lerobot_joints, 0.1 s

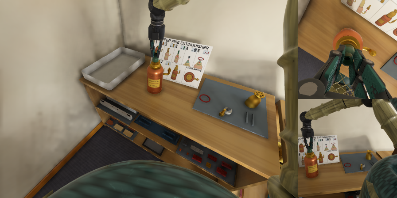R joints 133 -3 38 75 -27 -66 41, 819 113 289, 0 0 -100, 0 -100 0, 19. Torso joints 569. Camera 128 15 655, 66 13 -74, 20 -98 0
{"j1.pos": 132.9, "j2.pos": -2.9, "j3.pos": 37.7, "j4.pos": 75.3, "j5.pos": -27.3, "j6.pos": -65.9, "j7.pos": 41.3, "grip.pos": 17, "t1.pos": 568.6}

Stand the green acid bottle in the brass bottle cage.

{"j1.pos": 132.1, "j2.pos": -3.0, "j3.pos": 37.2, "j4.pos": 76.2, "j5.pos": -27.7, "j6.pos": -64.2, "j7.pos": 41.6, "grip.pos": 9, "t1.pos": 569.4}
